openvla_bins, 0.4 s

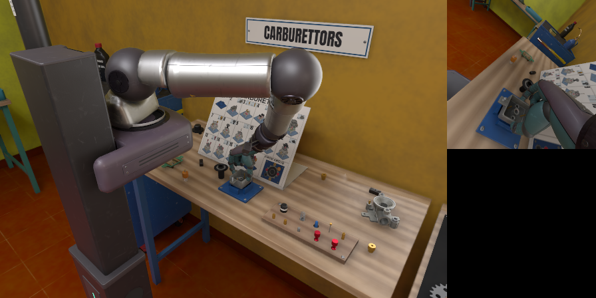R 58 87 1064, 1 88 48, -76 -31 57, 33, tips 14 12 125, 15 75 125, 6 45 63, -10 43 56, -22 42 51. Base. Camera 657, -2 -87 -48

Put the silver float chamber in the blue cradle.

128 134 132 128 128 128 45 128 128 128 128 128 128 128 128 128 128 128 128 128 128 128 128 128 128
